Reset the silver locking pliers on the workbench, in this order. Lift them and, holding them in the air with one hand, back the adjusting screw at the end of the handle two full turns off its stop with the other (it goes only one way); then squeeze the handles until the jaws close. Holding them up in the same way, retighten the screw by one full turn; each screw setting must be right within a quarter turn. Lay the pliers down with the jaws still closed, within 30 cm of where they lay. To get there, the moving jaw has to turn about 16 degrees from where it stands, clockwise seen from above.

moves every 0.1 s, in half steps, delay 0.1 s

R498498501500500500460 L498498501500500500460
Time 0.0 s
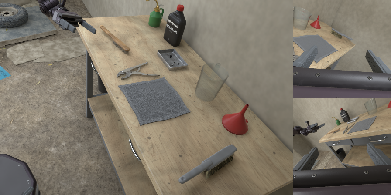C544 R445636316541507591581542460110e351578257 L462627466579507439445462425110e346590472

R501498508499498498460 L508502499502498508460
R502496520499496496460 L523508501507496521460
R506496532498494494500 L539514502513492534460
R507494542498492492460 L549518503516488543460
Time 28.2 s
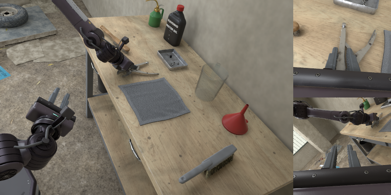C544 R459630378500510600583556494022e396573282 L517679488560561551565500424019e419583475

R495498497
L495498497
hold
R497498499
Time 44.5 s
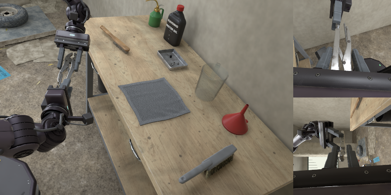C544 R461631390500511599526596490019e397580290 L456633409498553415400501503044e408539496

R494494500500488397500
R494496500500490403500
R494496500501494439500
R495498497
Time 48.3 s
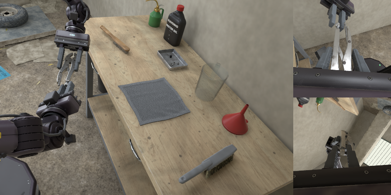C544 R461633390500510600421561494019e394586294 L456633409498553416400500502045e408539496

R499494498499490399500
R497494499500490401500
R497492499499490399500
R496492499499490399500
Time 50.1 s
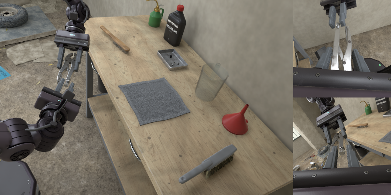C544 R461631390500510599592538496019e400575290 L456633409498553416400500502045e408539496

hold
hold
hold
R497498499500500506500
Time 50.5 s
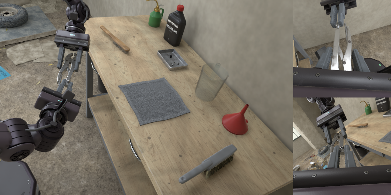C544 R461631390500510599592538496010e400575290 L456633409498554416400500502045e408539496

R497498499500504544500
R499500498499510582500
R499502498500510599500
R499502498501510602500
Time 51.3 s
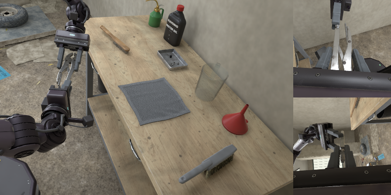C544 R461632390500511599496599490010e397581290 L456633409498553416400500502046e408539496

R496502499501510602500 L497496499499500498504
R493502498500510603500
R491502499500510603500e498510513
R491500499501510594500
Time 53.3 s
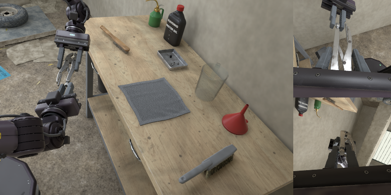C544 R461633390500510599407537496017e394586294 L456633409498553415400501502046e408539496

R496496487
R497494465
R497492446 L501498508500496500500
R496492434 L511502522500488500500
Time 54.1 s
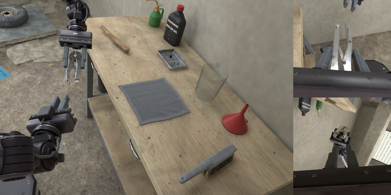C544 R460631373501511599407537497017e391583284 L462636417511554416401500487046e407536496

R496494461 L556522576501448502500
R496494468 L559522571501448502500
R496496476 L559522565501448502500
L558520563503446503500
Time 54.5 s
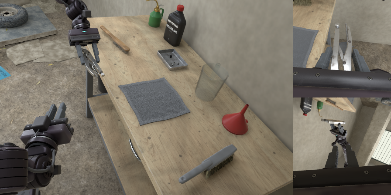C544 R460630364500511599407537496017e390580281 L474641434540555426413498451046e407536497

L558520561503446503500
L556518556501446502500
L555518554501446502500
L555518552503446501500
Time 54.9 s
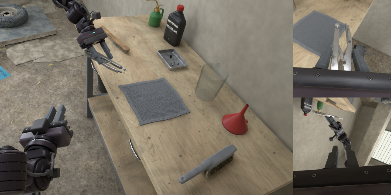C544 R460630363500511599407537496017e390580280 L488646448565557449440497420046e407541496

L554518550503446503500
L551518549501446504500
L551516549501446502500
L549518549503446501500
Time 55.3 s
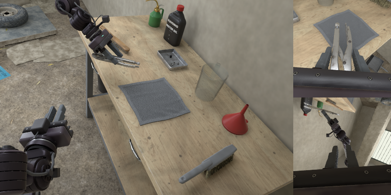C544 R460630363500511599407537496017e390580280 L500652459578559479476496403046e409547496

L549516547503448503500
L544516545501450504500
L541512543503454501500e526548475
L536512541503456501500
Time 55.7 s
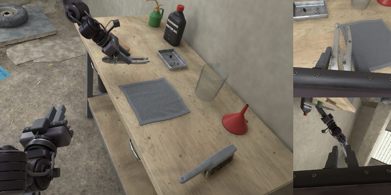C544 R460630363500511599407537496017e390580280 L511657470579561511516497401046e411558493

L534512535501458502500
L529518533501462504500
L527524531501466502500
L524530528501468502500
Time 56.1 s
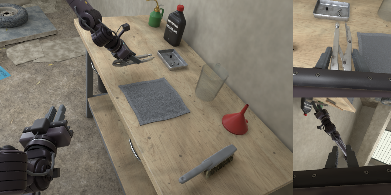C544 R460630363500511599407537496017e390580280 L519661479570562536546499411046e417568486

L517536520503474501500
L510540511503482501500
L504540505500490500500
L498536501
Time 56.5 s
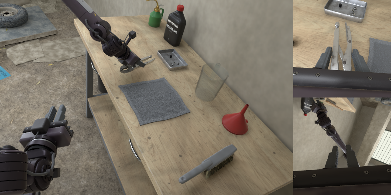C544 R461631363500511599407537496017e390580280 L524670484561562549563500422046e422579476

L495532497
L497526497
L497518497
L495512497
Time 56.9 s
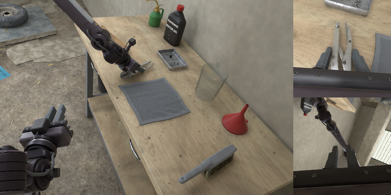C544 R460630363500511599407537496017e390580280 L525679485560562550564500423046e424584469

L495508497
hold
hold
hold
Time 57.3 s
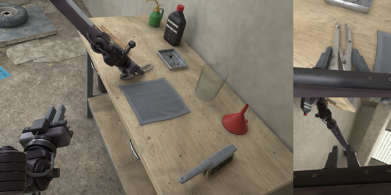C544 R460630363500510599407537496017e390580280 L525681485560562550564500423046e424586467

hold
hold
L497496499500500500500
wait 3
L496494499
hold
hold
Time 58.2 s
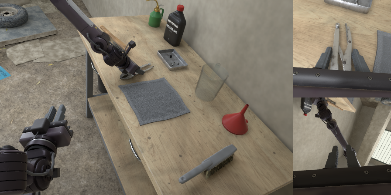C544 R460630363500510599407537496017e390580280 L525681485560562550564500423046e424586467

L497494499
L497496499500500500526
hold
hold
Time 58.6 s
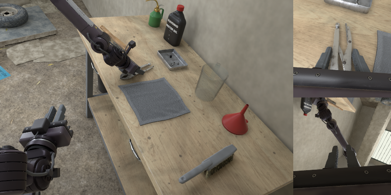C544 R460630363500510599407537496017e390580280 L525681485560562550564500423046e424586467

hold
hold
hold
L495494497
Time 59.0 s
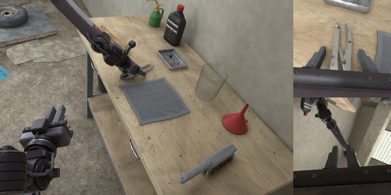C544 R460630363500510599407537496017e390580280 L525681485560562550564500423072e424586467

L492480496
L488464495
L480450490
L469444481
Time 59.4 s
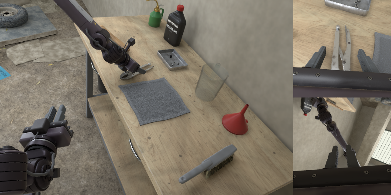C544 R461630363500510599407537496017e390580280 L523676484560562550564500423072e423583471

L455446472
L452452467
L454460469
L460466473
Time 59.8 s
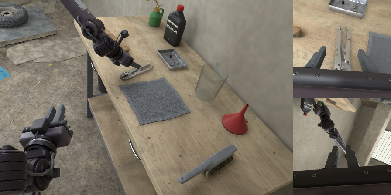C544 R460630363500510599407537496017e390580280 L514665478560562550564500423072e418575481

L465474478
L474480483
L486488490
hold
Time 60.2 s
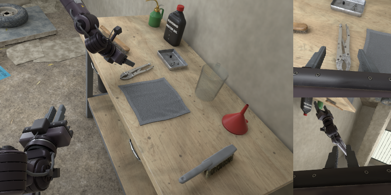C544 R460630363500510599407537496017e390580280 L508660473560562550564500423072e415570486

hold
hold
hold
hold
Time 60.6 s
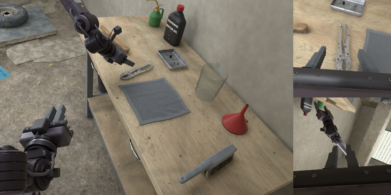C544 R460630363500510599407537496017e390580280 L508660473560562550564500423072e415570486

hold
hold
hold
hold
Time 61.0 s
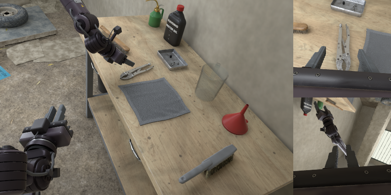C544 R460630363500510599407537496017e390580280 L508660473560562550564500423072e415570486

done
